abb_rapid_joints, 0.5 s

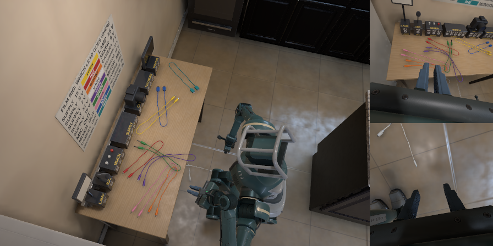R joints 20 51 -105 72 -158 21 84, 145 -376 349, 1 0 -100, -10 -100 0, 50. L joints 151 70 -92 138 -78 80 57, 341 195 1136, 76 -23 -61, -29 -96 0, 12. Torso joints 269. Base. Camera 323 516 2429, 8 -45 -89, -98 -21 2
T_ROB_R: MoveAbsJ [19.7,51.2,-104.7,72.3,-158.0,20.6,84.1], vmax, fine, tool0;
T_ROB_R: g_MoveTo 50.2;
T_ROB_L: MoveAbsJ [150.5,69.8,-92.1,137.7,-77.6,80.0,56.8], vmax, fine, tool0;
T_ROB_L: g_MoveTo 11.5;
Set_torso [268.8];
Set_base [0.0,0.0,0.0];

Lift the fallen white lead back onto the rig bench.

T_ROB_R: MoveAbsJ [19.7,51.1,-104.7,72.2,-157.9,20.5,84.1], vmax, fine, tool0;
T_ROB_L: MoveAbsJ [150.6,69.7,-92.1,137.6,-77.5,79.9,56.8], vmax, fine, tool0;
Set_base [23.8,65.7,3.0];
